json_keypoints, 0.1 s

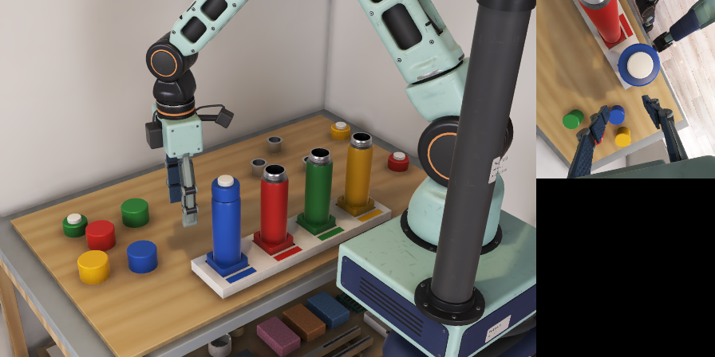R 439 223 166, -1 -1 -100, -97 25 0, 72. Base. Camera -491 762 864, 67 -53 -52, -61 -79 1
{"arm": {"points": [440.1, 223.3, 285.5, 484.1, 211.0, 165.3, 394.8, 234.4, 165.7]}, "base": [0.0, 0.0, 0.000]}

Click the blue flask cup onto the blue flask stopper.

{"arm": {"points": [474.6, 251.3, 242.5, 521.3, 253.9, 122.7, 429.1, 249.3, 122.3]}, "base": [-0.1, 0.0, 0.000]}
